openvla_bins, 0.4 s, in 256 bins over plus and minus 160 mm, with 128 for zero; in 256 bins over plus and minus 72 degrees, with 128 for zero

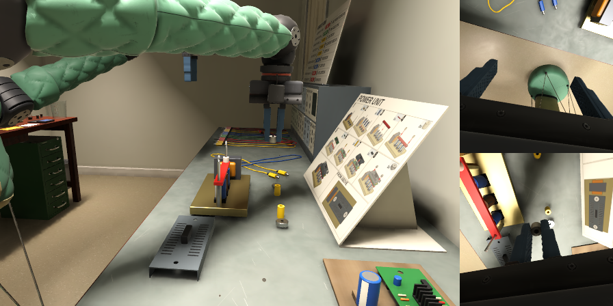R 97 -39 685, -2 97 24, 100 4 -8, 15. L -128 -247 1001, -1 97 24, -4 24 -97, 110. Camera 1107, 1 -97 -24

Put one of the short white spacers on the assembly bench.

144 190 149 128 128 128 0 127 128 129 128 128 128 255
